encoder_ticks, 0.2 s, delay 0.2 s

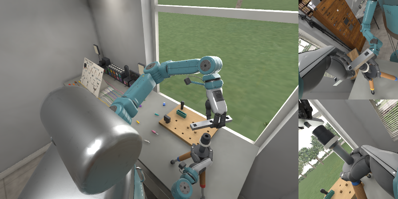R joints 50 4 -84 97 150 41 -18, 421 228 233, 8 99 -9, 100 -9 -3, 35, tips 16 21 123, 24 75 124, 7 67 124. L joints 114 61 -82 101 124 -78 -33, 436 225 418, 2 -2 -100, -22 98 -3, 19, tips 15 -29 124, 24 -63 125, 6 -64 125. Torso joints 344. Base. Camera 215 -142 863, -4 76 -65, 100 0 -6
2612,2097,1096,3154,3752,2515,1846,35,16,21,123,24,75,124,7,67,124,3348,2740,1111,3192,3464,1155,1675,19,15,-29,124,24,-63,125,6,-64,125,344,0,0,2048

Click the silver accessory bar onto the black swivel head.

2611,2098,1097,3152,3746,2512,1847,20,14,34,121,23,66,124,6,63,123,3321,2704,1118,3221,3476,1154,1643,4,16,-42,121,23,-58,124,6,-58,123,344,0,0,2048
